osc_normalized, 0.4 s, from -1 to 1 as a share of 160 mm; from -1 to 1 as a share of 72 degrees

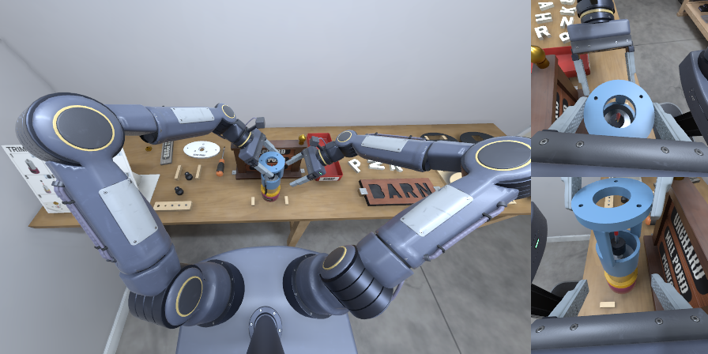R 431 -128 165, -2 77 -64, 100 2 0, 92. L 430 -51 236, -19 -68 -71, -96 28 -1, 91. Base. Head -3 56. Camera 44 -5 728, 55 -3 -83, -6 -100 0

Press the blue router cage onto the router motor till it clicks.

[0.000, 0.000, 0.000, 0.000, 0.000, 0.000, -0.67, 0.001, -0.004, -0.193, 0.000, 0.000, 0.000, -0.48, 0.000, 0.000, 0.000, 0.000, 0.000]
